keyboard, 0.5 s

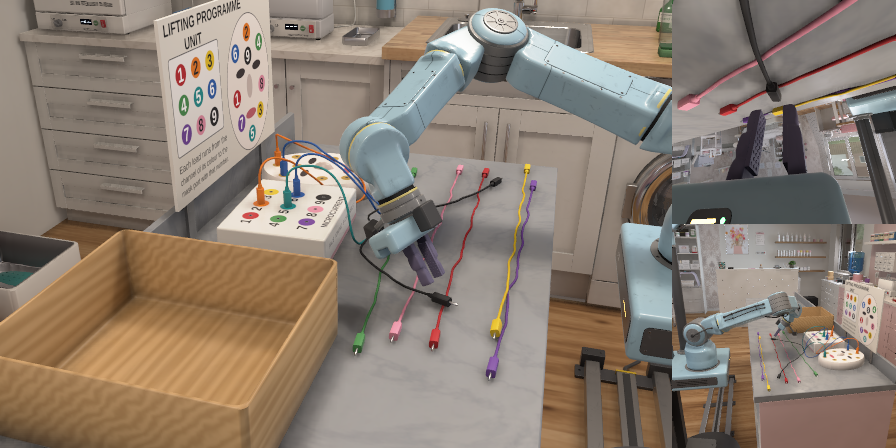R 140 507 884, 45 82 -35, 62 0 78, 20. Base. Camera 554, 0 44 90, 100 0 0

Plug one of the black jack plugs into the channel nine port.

> d6 f9 s7 k2 e1 l2
